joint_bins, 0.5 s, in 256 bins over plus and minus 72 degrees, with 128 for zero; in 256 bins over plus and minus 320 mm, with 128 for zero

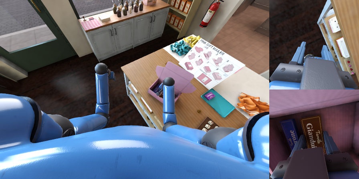R joints 0 6 102 -6 -100 36, 500 -236 29, 14 -10 -98, -60 -80 0, 54. L joints 3 11 117 0 -108 -1, 536 238 152, 34 1 -94, 3 -100 0, 49. Torso joints 640. Base. Camera 96 4 787, 48 3 -88, 7 -100 0

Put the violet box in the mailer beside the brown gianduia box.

128 128 126 128 130 128 189 128 128 128 128 128 128 132 128 128 128 128
